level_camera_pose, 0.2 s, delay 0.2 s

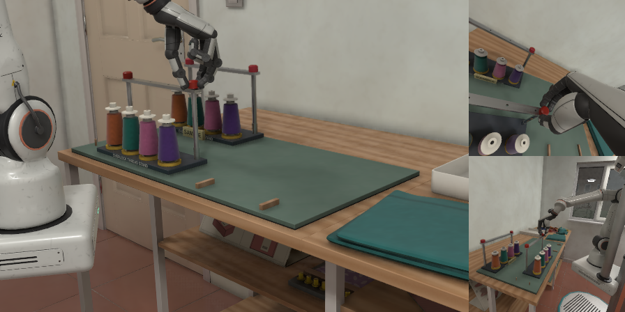R -109 244 1498, -1 100 0, 92 0 40, 17, tips 21 48 177, 34 86 179, 9 84 178, -15 61 79, -31 60 72. Base. Camera 466, -1 28 96, 100 3 0
R473561624499600500592500540017t500500500i500500500m500500500r500500500l500500500 B500500500

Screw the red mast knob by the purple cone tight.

R473561625500600500597500476001t503515496i498492498m500494497l501500500
